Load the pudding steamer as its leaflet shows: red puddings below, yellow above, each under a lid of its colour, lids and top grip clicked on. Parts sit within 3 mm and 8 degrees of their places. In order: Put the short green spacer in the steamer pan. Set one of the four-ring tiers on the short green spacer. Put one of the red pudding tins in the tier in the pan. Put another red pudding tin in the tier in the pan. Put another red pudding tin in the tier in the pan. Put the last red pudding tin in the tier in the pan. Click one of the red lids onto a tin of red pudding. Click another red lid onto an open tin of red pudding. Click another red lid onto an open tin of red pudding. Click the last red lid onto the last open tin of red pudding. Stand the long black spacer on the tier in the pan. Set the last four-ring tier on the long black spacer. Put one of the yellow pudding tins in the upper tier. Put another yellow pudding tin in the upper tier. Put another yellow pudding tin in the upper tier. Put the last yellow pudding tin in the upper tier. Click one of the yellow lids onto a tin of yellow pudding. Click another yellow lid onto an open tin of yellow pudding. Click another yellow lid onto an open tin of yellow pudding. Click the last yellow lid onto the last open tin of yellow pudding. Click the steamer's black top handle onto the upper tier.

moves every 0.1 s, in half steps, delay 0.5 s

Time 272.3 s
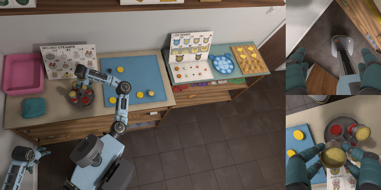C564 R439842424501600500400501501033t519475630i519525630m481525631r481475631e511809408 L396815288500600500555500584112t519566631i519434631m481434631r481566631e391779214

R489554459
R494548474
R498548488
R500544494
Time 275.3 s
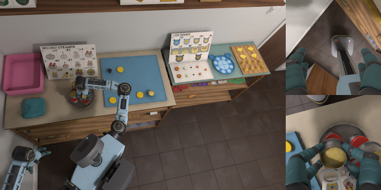C564 R437866416500600500400500500033t519475630i519525630m481525631r481475631e513816408 L396815288500600500555500584112t519566631i519434631m481434631r481566631e391779214

Rt499493500m500508500
R503498497i500505501m500505501
R503494497t500499501r500499501
R504468499
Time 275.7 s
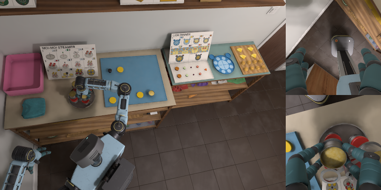C564 R437866416500600500400500500038t519473630i519527630m481527631r481472631e513816408 L396815288500600500555500584112t519566631i519434631m481434631r481566631e391779214

R508436501500502500500
R531408505500510500500m500499500
R559402508500518500500
R598438517500528500500
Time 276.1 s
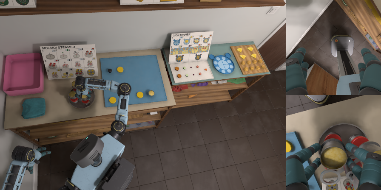C564 R437866416500600500400500500053t518465630i519534631m481535631r481465631e513816408 L396815288500600500555500584112t519566631i519434631m481434631r481566631e391779214

R631484523500538500500
R651520527499544498500
R659532528499546498500
R659536528499546498500
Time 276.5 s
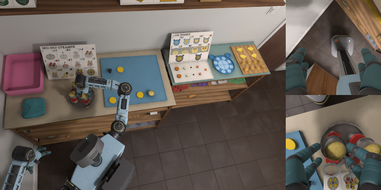C564 R439855417500600500400500503053t519466631i519535631m481535632r481466632e516813408 L396815288500600500555500584112t519566631i519434631m481434631r481566631e391779214

R659536528499546498500e616516423 Le498500501
R658536526500546497500
R658536526499546498500
R658536526499546498500
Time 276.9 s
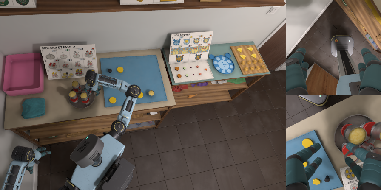C564 R461852421499600500403499524053t519466631i519535631m481534632r481466632e537814402 L396815288500600500555500584112t519566631i519434631m481434631r481566631e391779214

R659536528499546498500e565510416
R659536528500546497500e552508422
R659536528500546497500e543508427
R660536525500546497500e534506435
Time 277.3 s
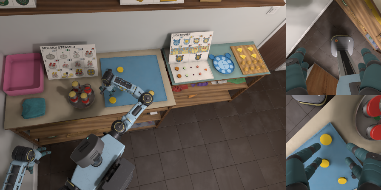C564 R488858426499600500413499550053t519466631i519535631m481534632r481466632e556817387 L396815288500600500555500584112t519566631i519434631m481434631r481566631e391779214

R660536525500546497500e526508444
R660536525500546497500
R659536528500546497500
R659536528500546497500
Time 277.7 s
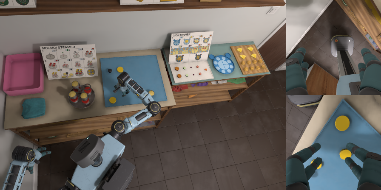C564 R515865432499600500430499571053t519466631i519535631m481534632r481466632e567818373 L396815288500600500555500584112t519566631i519434631m481434631r481566631e391779214

R657534528502546496500
R640530523503540497500
R615524518503534497500
R573516509
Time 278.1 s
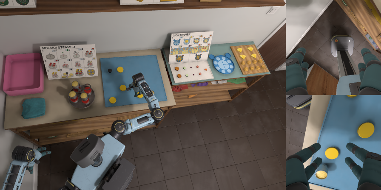C564 R542871437499600499452500588053t519466631i519535631m481534632r481466632e570819365 L396815288500600500555500584112t519566631i519434631m481434631r481566631e391779214

R537506503502512496500
hold
hold
hold
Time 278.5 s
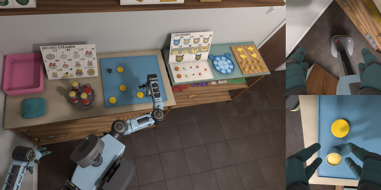C564 R568877442498600499476500597053t519466631i519535631m481534632r481466632e570820366 L396815288500600500555500584112t519566631i519434631m481434631r481566631e391779214

R500516506500498500500
R499534511
R496550511e492522515
R497554505
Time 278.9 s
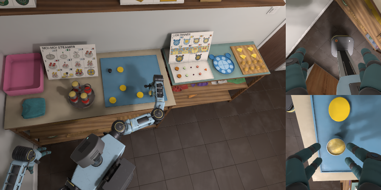C564 R574878443500600500483500599053t519466631i519535631m481534632r481466632e570820366 L396815288500600500555500584112t519566631i519434631m481434631r481566631e391779214

R497548500
R500536497
R500520497
hold
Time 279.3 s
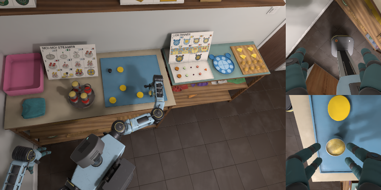C564 R574882444500600500482500598053t519466631i519535631m481534632r481466632e569821368 L396815288500600500555500584112t519566631i519434631m481434631r481566631e391779214

hold
hold
Rt500506500i500494500m500494500r500506500
Rt500512500i500488500m500488500r500512500
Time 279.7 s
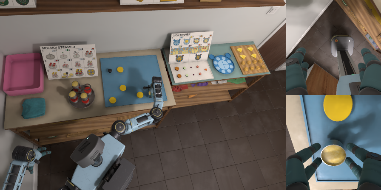C564 R574890444500600500482500598053t519466631i519535631m481534632r481466632e568824369 L396815288500600500555500584112t519566631i519434631m481434631r481566631e391779214

Rt500512500i500488500m500488500r500512500
Rt500502499i500497499m500496499r500504499
Rt500507498i500489497m500489497r500510497
Rt500513495i500480493m500479493r500519493
R496494498t500517495i500475492m500475491r500524491
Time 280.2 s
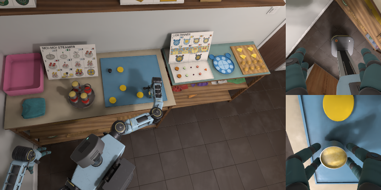C564 R574891444500600500482500598048t519469631i519533631m481532632r481468632e568824369 L396815288500600500555500584112t519566631i519434631m481434631r481566631e391779214

R480474498500498500500i500477492
R456454498500494500500t500515495
R415450496500490500500
R380458494500486500500
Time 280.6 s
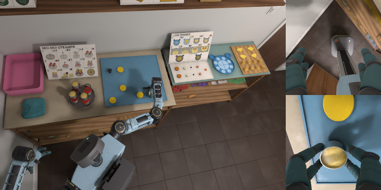C564 R574891445500600500482500598036t519475631i519526631m481526631r481475631e568824369 L396815288500600500555500584112t519566631i519434631m481434631r481566631e391779214

R357476495500484500500
R346488497498482501500e486500527
R343496496498482501500e480504538
R341498495500482503500e473500549
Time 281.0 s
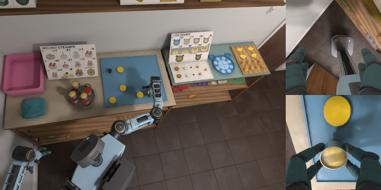C564 R567885445500600500479500598034t519476630i519526631m481526631r481476630e569822368 L396815288500600500555500584112t519566631i519434631m481434631r481566631e391779214

R341498495501482502500e467500554
R343498494500482503500
R343496494498482501500
R343496494500482503500
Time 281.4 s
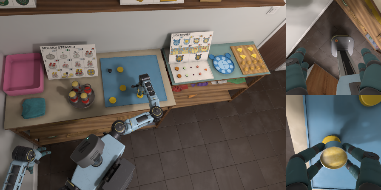C564 R542883444501600500470500595034t520476630i519526631m481526631r481476630e567821372 L396815288500600500555500584112t519566631i519434631m481434631r481566631e391779214

R341498495501482502500
R343494496501482502500
R347480495501482502500
R354462495501482502500
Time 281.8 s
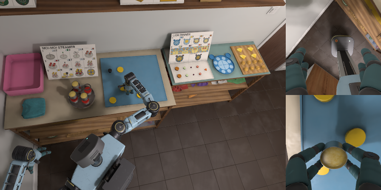C564 R515883443500600500460500592034t520476630i519526631m481526631r481476630e561821382 L396815288500600500555500584112t519566631i519434631m481434631r481566631e391779214

R367432494501484502500
R380406494500486503500
R390388496500488503500
R394384495501488502500
